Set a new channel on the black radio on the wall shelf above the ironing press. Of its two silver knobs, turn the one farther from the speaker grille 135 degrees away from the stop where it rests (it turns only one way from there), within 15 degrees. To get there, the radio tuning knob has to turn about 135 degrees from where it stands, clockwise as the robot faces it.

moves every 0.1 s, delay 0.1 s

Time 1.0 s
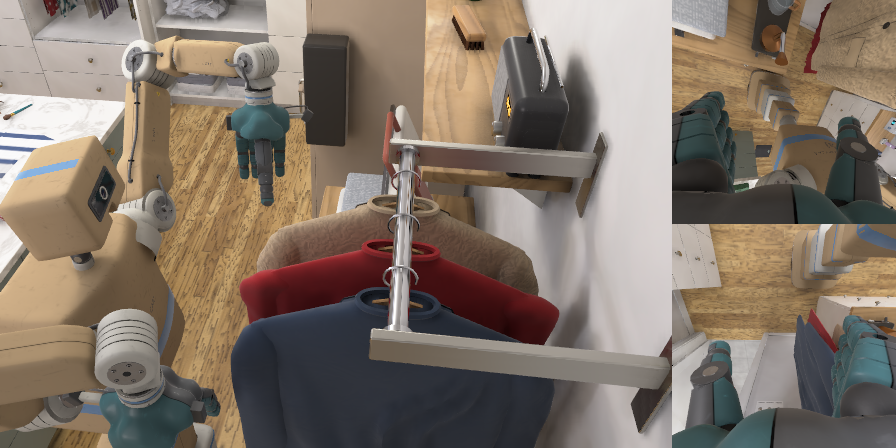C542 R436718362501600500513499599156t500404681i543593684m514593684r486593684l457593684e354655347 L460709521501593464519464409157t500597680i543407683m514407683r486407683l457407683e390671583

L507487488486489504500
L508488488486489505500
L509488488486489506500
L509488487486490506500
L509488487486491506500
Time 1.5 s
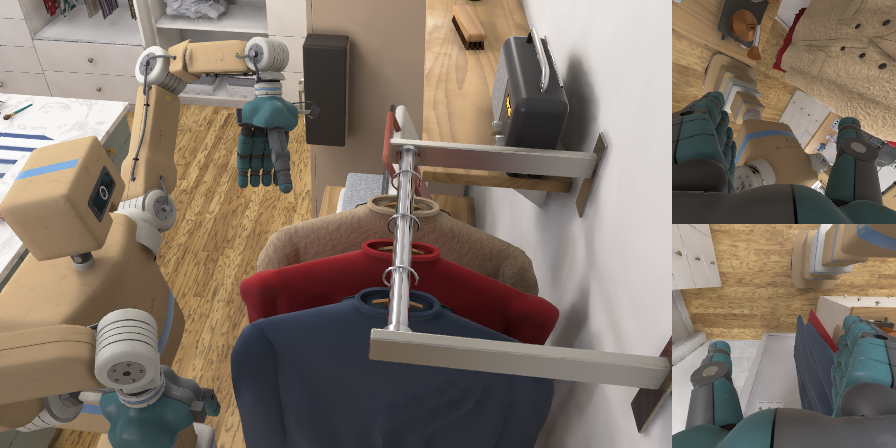C542 R436718362501600500513500599156t500404681i543593684m514593684r486593684l457593684e354655347 L465703514502581441541446427157t500597680i543407683m514407683r486407683l457407683e395678587

L509488486486491506500
L509488486486491506500
L509488486485492507500
L509489486485492507500
L509489486485492507500
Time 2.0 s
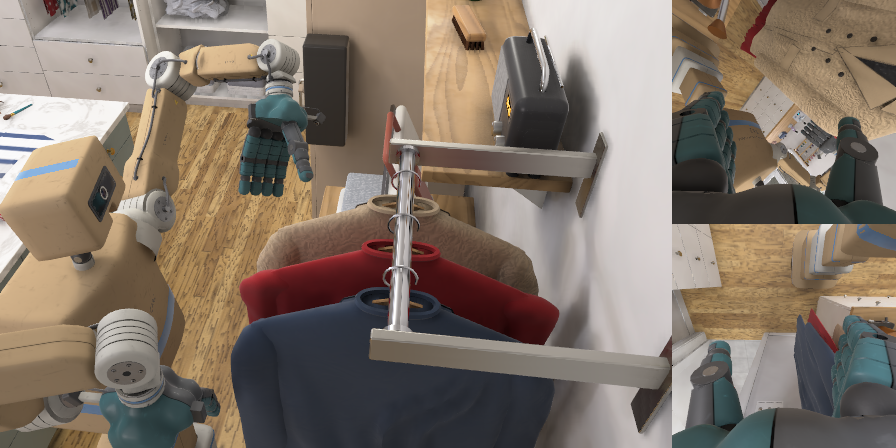C542 R436718362501600500513500599156t500404681i543593684m514593684r486593684l457593684e354655347 L471697507503565424558437448157t500597680i543407683m514407683r486407683l457407683e398682590

L508488485485493507500
L508488485485494507500e515523509
L508487484485494508500e519532510
L505490488488496506500e516525507
L501495494e506513503
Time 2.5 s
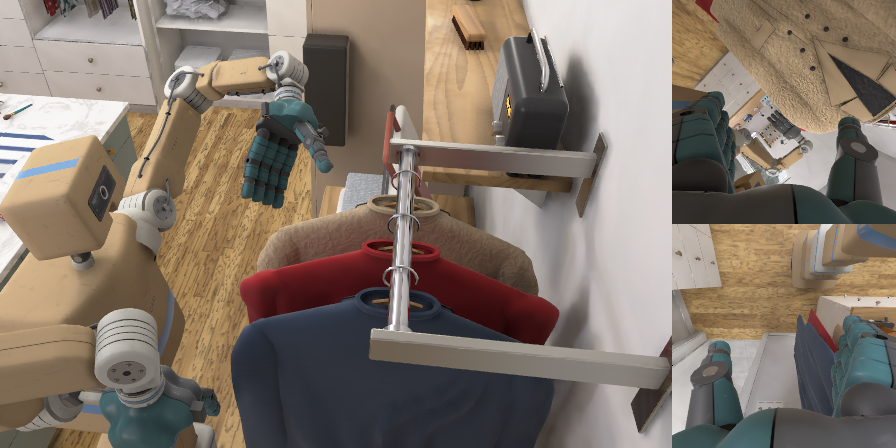C542 R436718362501600500513500599156t500404681i543593684m514593684r486593684l457593684e354655347 L476691499505543410572436473157t500597680i543407683m514407683r486407683l457407683e406694595

Le501504500
hold
hold
hold
hold
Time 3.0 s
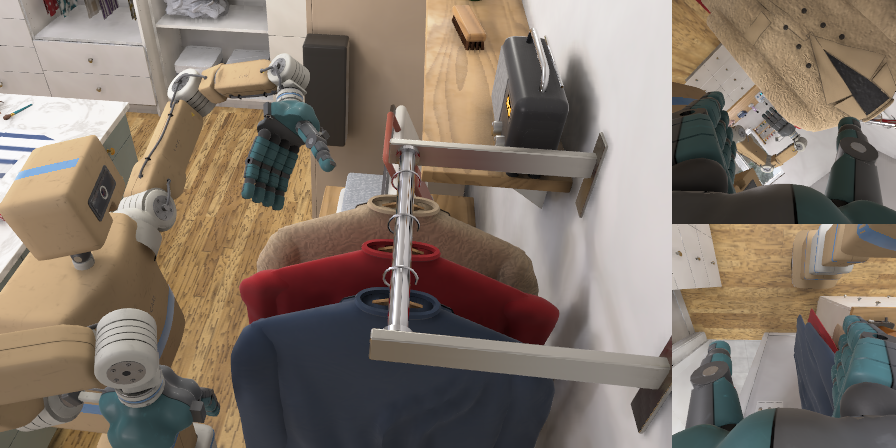C542 R436718362501600500513500599156t500404681i543593684m514593684r486593684l457593684e354655347 L477690498505541409573436475157t500597680i543407683m514407683r486407683l457407683e408697596

L499496499496499502500
L502492497492498504500e507510502
L504488496489498507500
L506486495486497509500
L508484494484496510500
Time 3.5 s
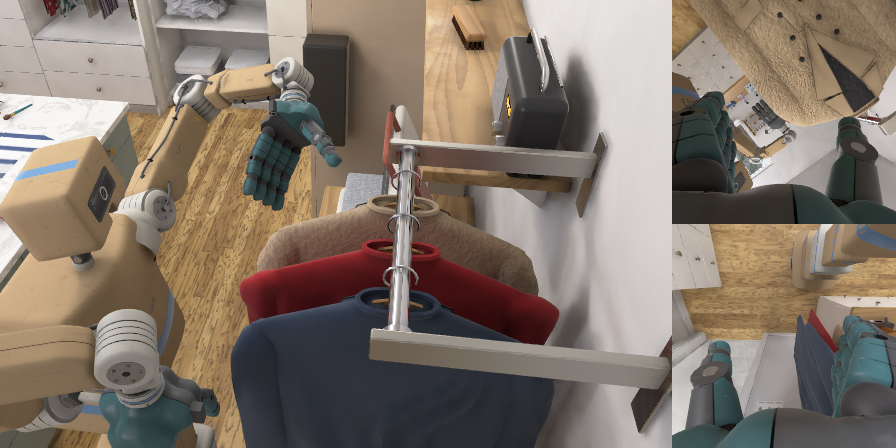C542 R436718362501600500513500599156t500404681i543593684m514593684r486593684l457593684e354656347 L479686496504529404578440485157t500597680i543407683m514407683r486407683l457407683e411701597

L508484493484496510500
R497499498 L507484493485496510500
L507484493485496511500
L507483493485496511500
L507483493484497511500
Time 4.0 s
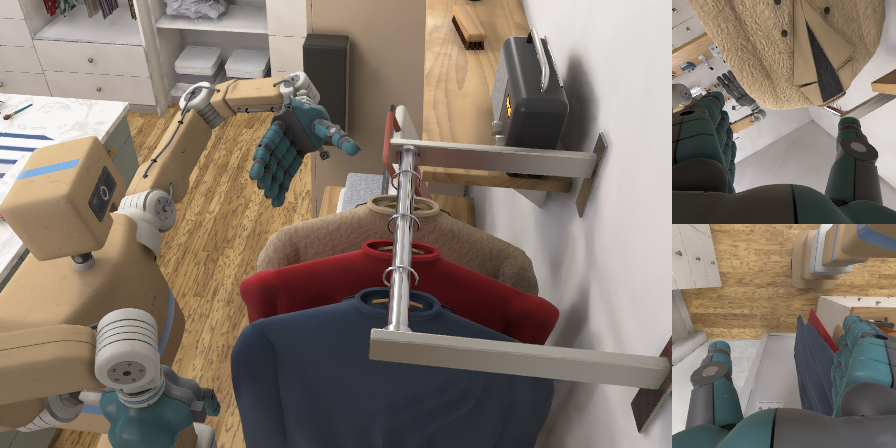C542 R436718362501600500513500599156t500404681i543593684m514593684r486593684l457593684e354656347 L485678492508503400590456506157t500597680i543407683m514407683r486407683l457407683e413707597

L507482494484497511500
L506482494484497510500
L506481494484498510500
L505481495484498510500
L505481496484498510500
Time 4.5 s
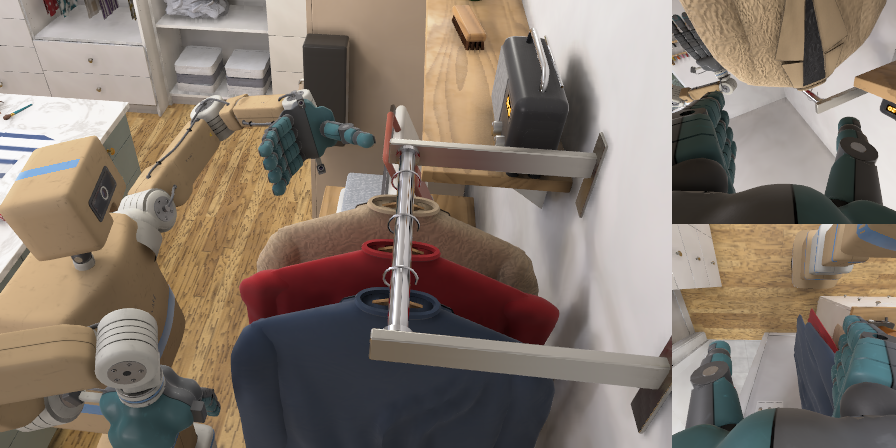C542 R436718362501600500513500599156t500404681i543593684m514593684r486593684l457593684e354656347 L491667489516473405596483521157t500597680i543407683m514407683r486407683l457407683e420718597

L505481497484498511500
L505480498484499511500
L505480498484499510500
L506480498484499510500
L507481499484499511500
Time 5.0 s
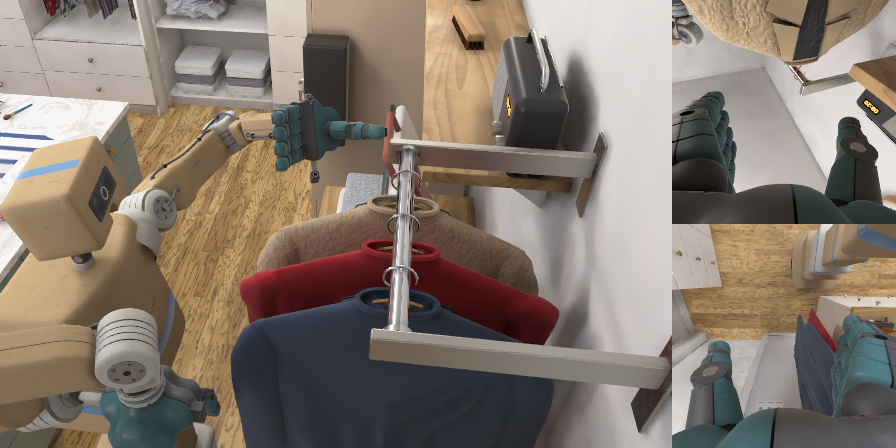C542 R436718362501600500513500599156t500404681i543593684m514593684r486593684l457593684e354656347 L496656488526451416597510524157t500597680i543407683m514407683r486407683l457407683e429729594

L507481499485499511500
L507480500485500511500
L507480500485500511500
L508481500485500512500
L509481499485501512500
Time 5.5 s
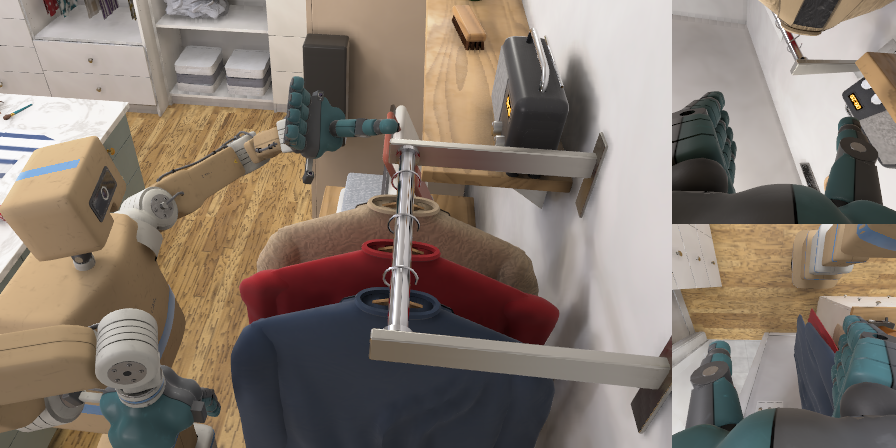C542 R436718362501600500513500599156t500404681i543593684m514593684r486593684l457593684e354656347 L501646487537438430592535518157t500597680i543407683m514407683r486407683l457407683e439738588

L510481498485501512500
L511482498486501512500
L511482498486501512500
L512482498485502512500
L513482498485502512500
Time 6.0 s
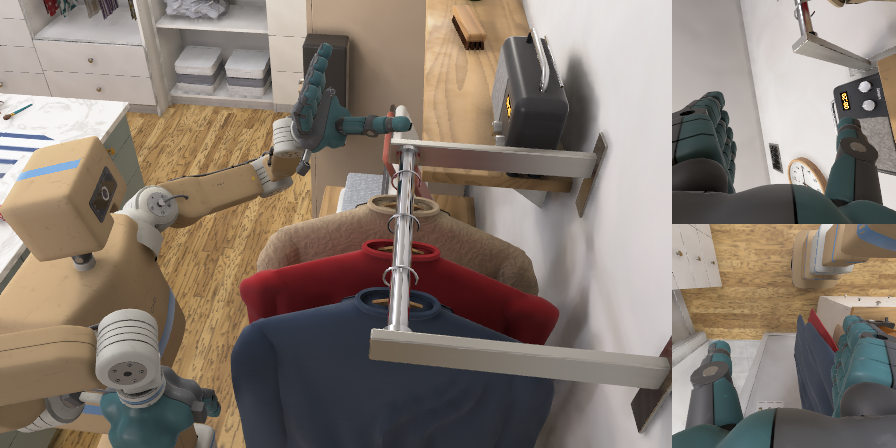C542 R436718362500600500513500599156t500404681i543593684m514593684r486593684l457593684e354656347 L509637486551433447581559503157t500597680i543407683m514407683r486407683l457407683e456745573

L514483498485502512500
L514483497485502512500
L514485497485501512500
L514486497485501512500
L514488497485501511500
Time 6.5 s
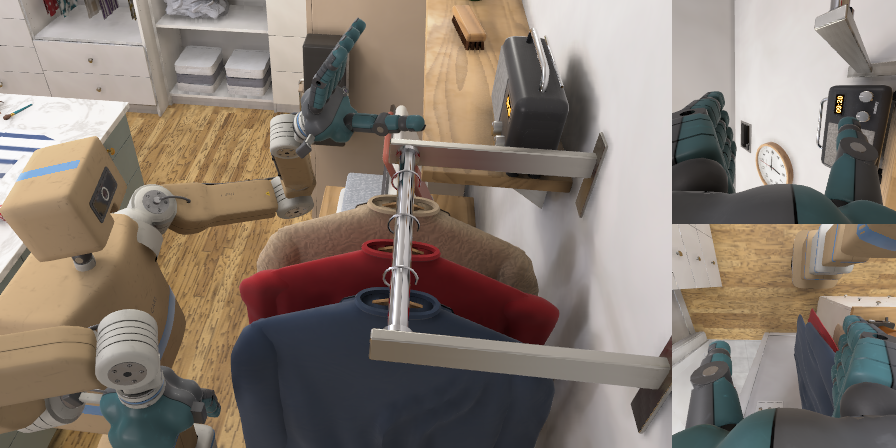C542 R436718362500600500513500599156t500404681i543593684m514593684r486593684l457593684e354656347 L518628484565434463564574481157t500597680i543407683m514407683r486407683l457407683e471744552

L514489497485501511500
L514492498484501511500
L513493498484501510500
L514495498484500510500
L514497497484500510500
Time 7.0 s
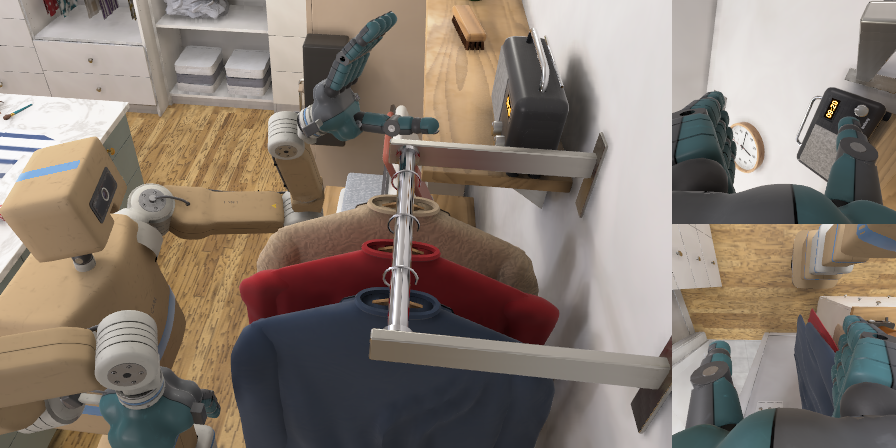C542 R436718361500600500513500599156t500404681i543593684m514593684r486593684l457593684e354656347 L527624482579442480546577455157t500597680i543407683m514407683r486407683l457407683e480739526

L513499496484500510500
L513500496484499510500
L513502496483498510500
L513504496483498510500
L513506495483498510500
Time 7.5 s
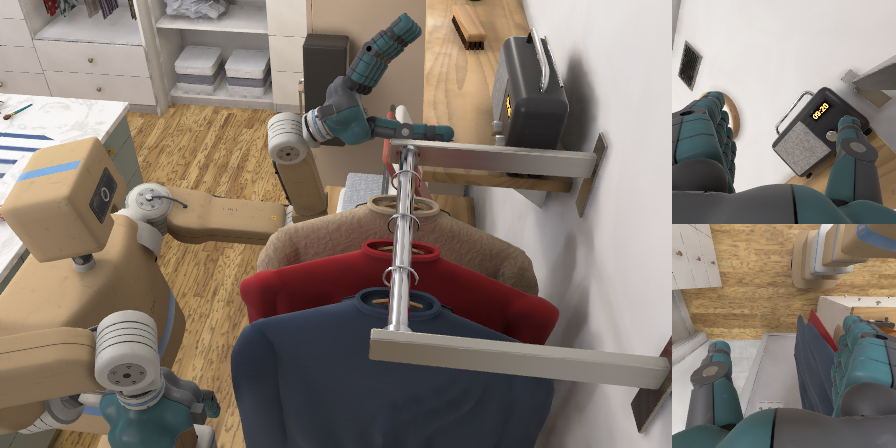C542 R436718361500600500513500599156t500404681i543593684m514593684r486593684l457593684e354656347 L535625479588453495532569435157t500597680i543407683m514407683r486407683l457407683e481735511

L513507494484498510500
L513507493484498510500
L513507493484497509500
L511507494486497508500
L509506495488498507500
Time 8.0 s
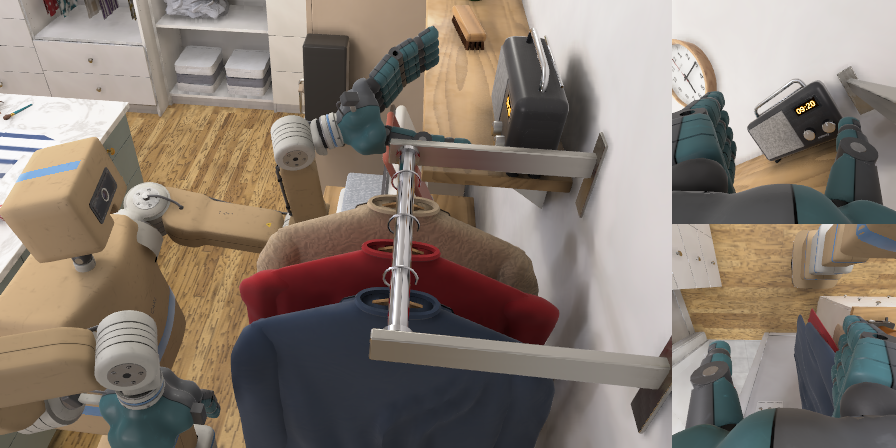C542 R436718361501600500513500599156t500404681i543593684m514593684r486593684l457593684e354656347 L544630474596472510523550417157t500597680i543407683m514407683r486407683l457407683e480727493

L506504498491498506500
L504502500494499505500
L501500501
hold
L499499502500500500500
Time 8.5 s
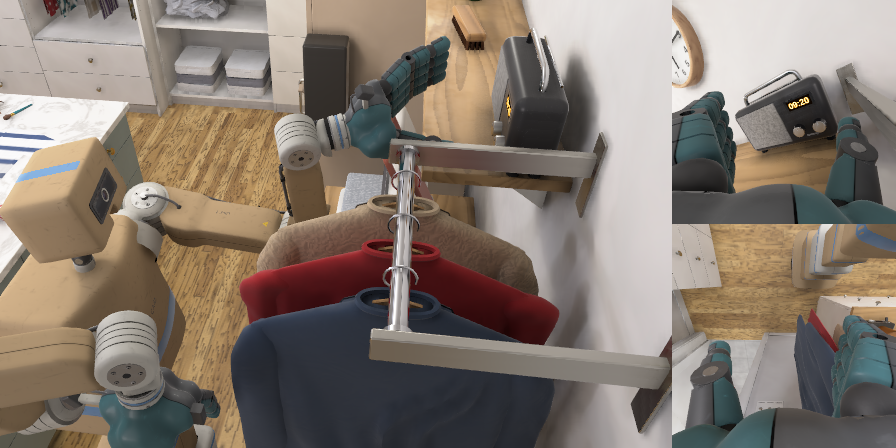C542 R436718361501600500513499599156t500404681i543593684m514593684r486593684l457593684e354656347 L547632473597481514521543412157t500597680i543407683m514407683r486407683l457407683e479723490

hold
L499498501
L504499502
L512500503500501500500
L520500503
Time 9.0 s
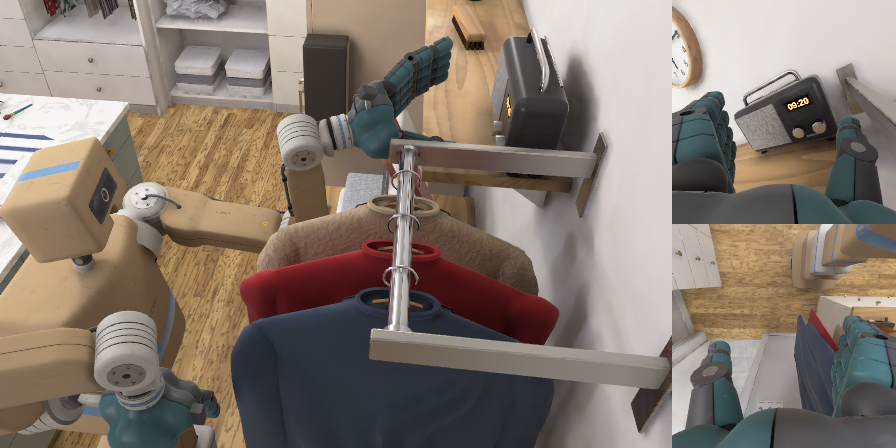C542 R436718361501600501513499599156t500404681i543593684m514593684r486593684l457593684e354656347 L549632473597481513521543412157t500597680i543407683m514407683r486407683l457407683e479723491

L524500502500501500500
L525499501
L525498501
L522498500
L518499500
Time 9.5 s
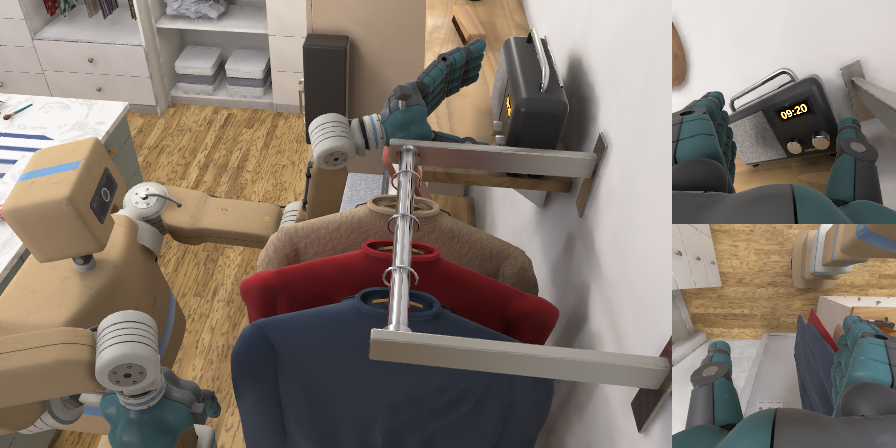C542 R436718361501600500513500599156t500404681i543593684m514593684r486593684l457593684e354656347 L563632472597481512520543412157t500597680i543407683m514407683r486407683l457407683e480721493

L514499502
L511499504
L508499507
L505499510t500498501
L502499511
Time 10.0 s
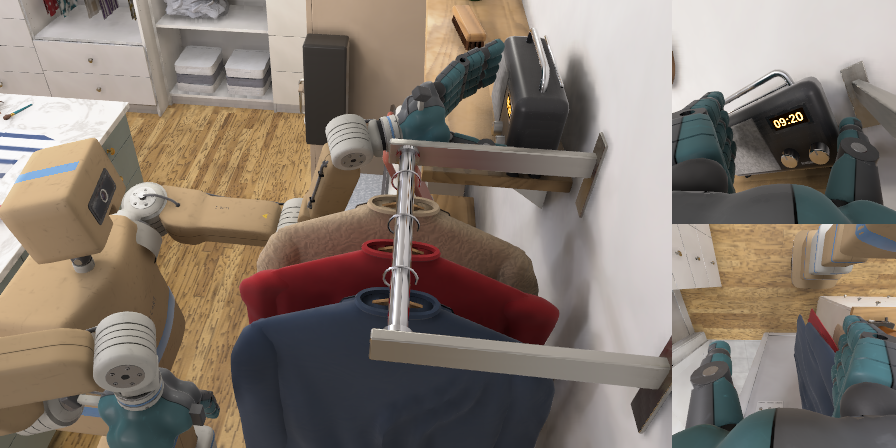C542 R436718361501600501513499599156t500404681i543593684m514593684r486593684l457593684e354655348 L569632472598481511519543412157t500599679i543407683m514407683r486407683l457407683e480719494

L498499512t500496502
L495499514
L493499515t500495503
L491499517t500494503
L490499517t500493504
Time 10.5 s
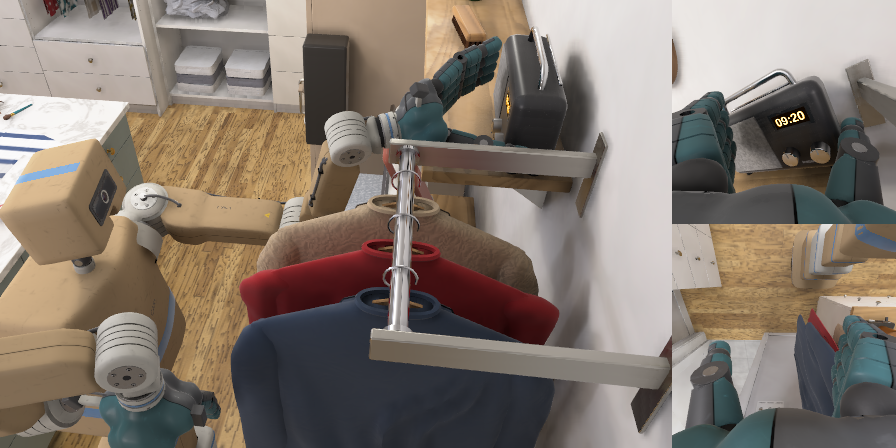C542 R436718361500600501513499599156t500404681i543593684m514593684r486593684l457593684e353655348 L568632474598481511519542411157t500601678i543407683m514407683r486407683l457407683e481719496

L490499517t500491504
L491498516t500491504
L491498516t500490504
L492498515
L493498513
